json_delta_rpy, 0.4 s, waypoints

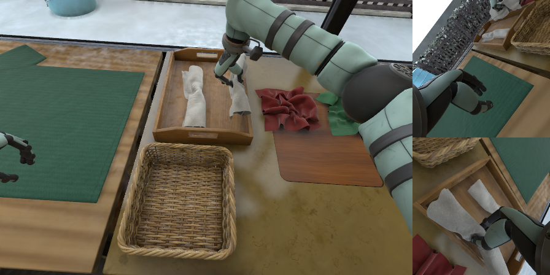R 657 -177 111, 1 -55 -83, 19 82 -54, 0, tips 13 26 104, 19 37 104, 4 39 105. L 434 294 137, 0 0 -100, -93 37 0, 22, tips 13 -22 104, 18 -57 105, 4 -56 105. Base. Head -9 39. Camera 213 -12 490, 57 -12 -81, -14 -99 4

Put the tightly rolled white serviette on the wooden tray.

{"right": {"position": {"x": 20.7, "y": -8.3, "z": -24.1}, "rotation": {"roll": -11.9, "pitch": 2.8, "yaw": 0.0}, "thumb": {"thumb_x": 1.3, "thumb_y": 13.3, "thumb_z": -4.1}, "index": {"index_x": -2.7, "index_y": -6.4, "index_z": -3.0}, "middle": {"middle_x": -0.3, "middle_y": -3.4, "middle_z": -1.8}}, "left": {"position": {"x": 0.1, "y": 0.2, "z": -0.2}, "thumb": {"thumb_x": -0.5, "thumb_y": -0.1, "thumb_z": 0.1}, "index": {"index_x": 0.0, "index_y": -0.1, "index_z": 0.0}, "middle": {"middle_x": -0.8, "middle_y": 0.0, "middle_z": 0.0}}, "base": {"forward": 0.0, "left": 0.1, "turn_left": 0.0}}
